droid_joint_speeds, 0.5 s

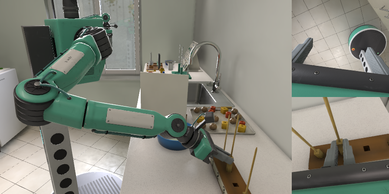R joints 108 138 -124 109 -145 20 40, 268 -783 1002, 69 -50 -52, -58 -81 -1, 11. L joints 128 87 -113 111 98 -104 25, 442 514 1217, 0 0 -100, 0 -100 0, 110. Torso joints 755. Base. Camera -229 -1082 1409, 51 78 -36, 84 -55 -1

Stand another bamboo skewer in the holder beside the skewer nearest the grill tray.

[0.13, 0.03, -0.13, -0.08, -0.08, -0.04, -0.03, 0.94, 0.00, 0.00, 0.00, 0.00, 0.00, 0.00, 0.00, 0.00, 0.000, 0.000, 0.000, 0.000]
